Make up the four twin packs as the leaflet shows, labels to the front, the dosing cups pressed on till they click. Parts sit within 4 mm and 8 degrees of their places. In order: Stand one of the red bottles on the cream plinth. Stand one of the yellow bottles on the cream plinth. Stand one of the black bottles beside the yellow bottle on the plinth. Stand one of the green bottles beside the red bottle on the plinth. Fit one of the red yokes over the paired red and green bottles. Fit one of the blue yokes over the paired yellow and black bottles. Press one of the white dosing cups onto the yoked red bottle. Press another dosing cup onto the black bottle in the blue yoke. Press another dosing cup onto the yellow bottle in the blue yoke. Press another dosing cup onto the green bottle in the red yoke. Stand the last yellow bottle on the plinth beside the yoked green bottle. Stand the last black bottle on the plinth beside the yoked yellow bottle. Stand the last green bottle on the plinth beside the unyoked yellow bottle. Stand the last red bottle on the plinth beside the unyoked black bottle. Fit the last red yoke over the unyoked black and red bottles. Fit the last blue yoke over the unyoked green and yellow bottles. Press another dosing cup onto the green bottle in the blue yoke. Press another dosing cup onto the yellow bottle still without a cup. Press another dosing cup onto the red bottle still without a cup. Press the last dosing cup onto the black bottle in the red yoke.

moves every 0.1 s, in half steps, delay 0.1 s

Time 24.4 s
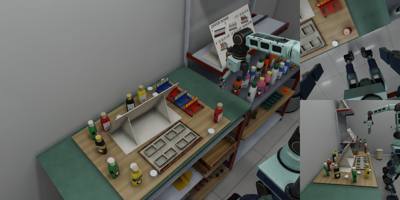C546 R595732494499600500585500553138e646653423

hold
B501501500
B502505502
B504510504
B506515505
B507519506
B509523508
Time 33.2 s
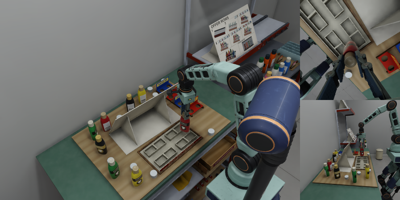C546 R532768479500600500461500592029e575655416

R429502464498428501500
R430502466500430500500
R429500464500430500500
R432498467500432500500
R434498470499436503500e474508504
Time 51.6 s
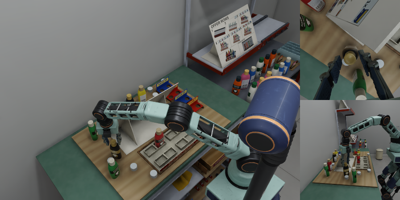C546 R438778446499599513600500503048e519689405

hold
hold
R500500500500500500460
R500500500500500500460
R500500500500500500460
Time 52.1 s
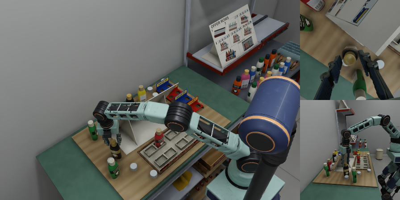C546 R439779446499599513600501503042e519689405

R500500500500500500463
hold
hold
R500488500
R503466498500498500500
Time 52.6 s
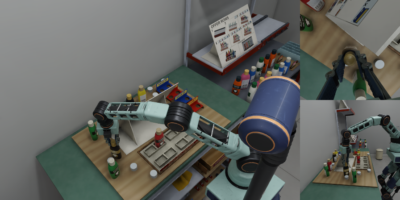C546 R439779446499599513600500503029e519689405

R519448493497492499500
R542440488493482500500
R561446493490472499500
R572452502492468498500
R577458518493466497500
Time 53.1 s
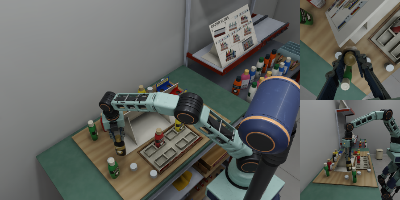C546 R449766444497600509598501519029e528679405

R577462533499466498500
R575464550503464501500
R576468559506466501500
R575476564508468502500
R578480569508470502500
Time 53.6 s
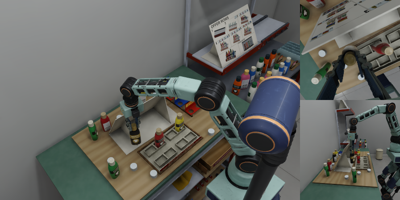C546 R469757456494599509587501549029e546665408

R580486568507472503500
R582494567507472503500
R583502562505474504500
R586510555505474504500
R589520546503474501500
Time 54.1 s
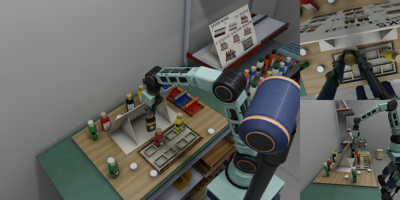C546 R491755473486598513571501570029e562658411

R592532530501474497500
R584538514497476495500
R570542499496478493500
R554540492496484493500
R531532490497490495500
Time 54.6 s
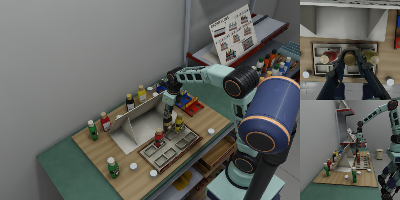C546 R513765479486599508554500584029e571655412

R515520493
R505508497
hold
R500498500
hold
R500508500
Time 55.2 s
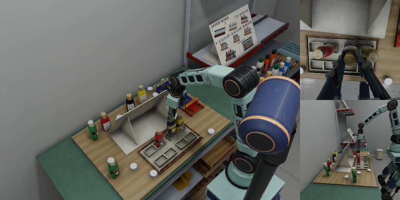C546 R516769478487599507551500586029e571656413

R500520500503498501500
R502528499
R502528499
R500526500
R500524500
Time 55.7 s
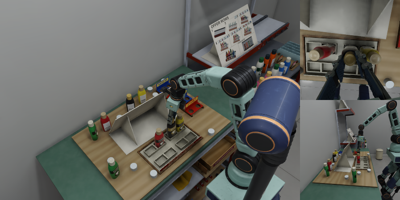C546 R516774478487599508550500586029e570656414

R501516502
hold
hold
hold
R500500500500500500514
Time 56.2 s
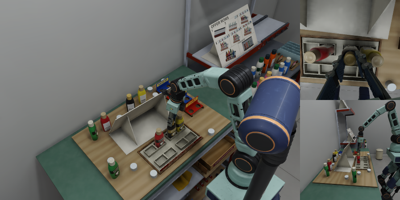C546 R516778478487599508550500586029e568657416

hold
hold
hold
hold
hold
R501476497
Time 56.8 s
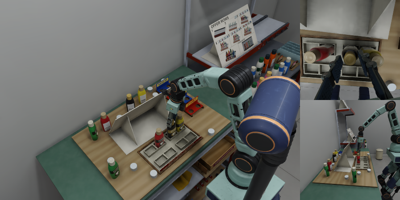C546 R516778478487599508550500586043e568657416

R496452493501500502505
R474436485504504507500
R447430479505506511500
R429426476508508514500
R424426476509508515500
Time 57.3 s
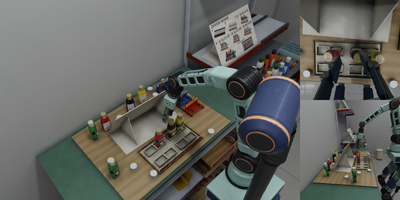C546 R508763474481598512553500585048e574654410

R422428480511508517500
R420430484509508515500
R414430487509506515500
R412436491509506515500
R406446497511506514500
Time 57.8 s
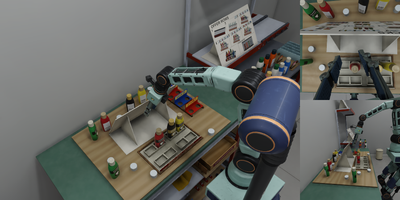C546 R487744469469593522559500581048e576653404

R400458501510504513500
R395478506507502512500
R393498510506502510500e429522511
R394520511505502509500e420530512
R396534510506502506500e419536517
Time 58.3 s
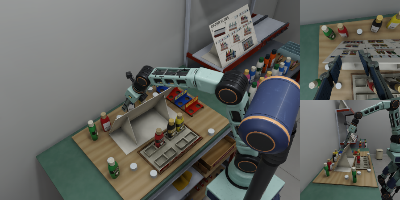C546 R459737470462587530562500578048e563657407

R402544513506500506500e421542521
R406550511504500507500
R408556510504500507500
R406558508
R407562506503498505500
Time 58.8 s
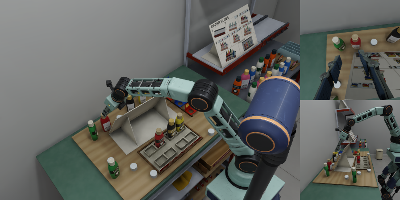C546 R433750473459585533563500578048e541669412

R411562504504498507500
R422562506504500507500
R433560509503500505500
R455548511
R475534513502498503500
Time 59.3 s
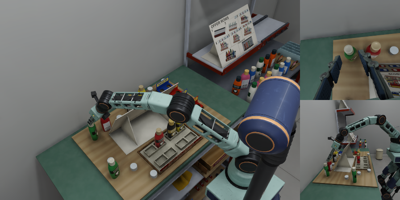C546 R411766474456583535563500578048e522688415

R489516509
R498506504
hold
hold
hold
hold
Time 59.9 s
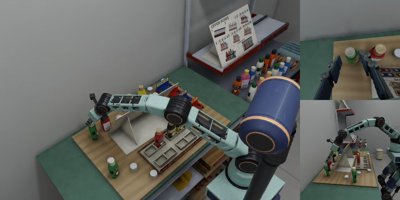C546 R409769476455582535562501579048e519692417

R494512506
R487526513
R482536516
R480534517
R484528512
